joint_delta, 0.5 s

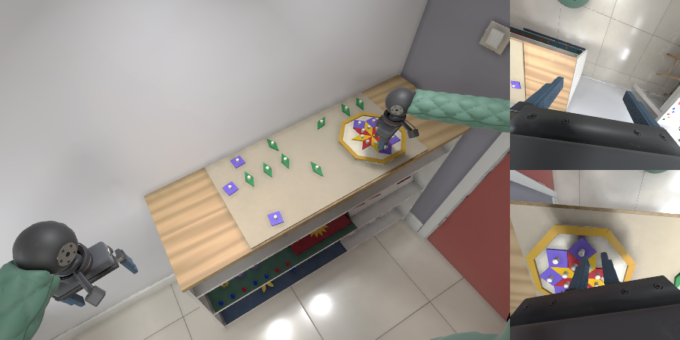R joints 41 75 -56 105 75 -80 16, 656 -558 70, 0 0 -100, -22 98 0, 23. L joints 82 72 -75 122 91 -97 49, 626 395 324, 0 0 -100, 0 100 0, 110. Torso joints 800. Base. Camera 264 186 990, 51 -26 -82, -55 -83 -8

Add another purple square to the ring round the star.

R524415487569450435672500 L500500500501500500500500 B500500500
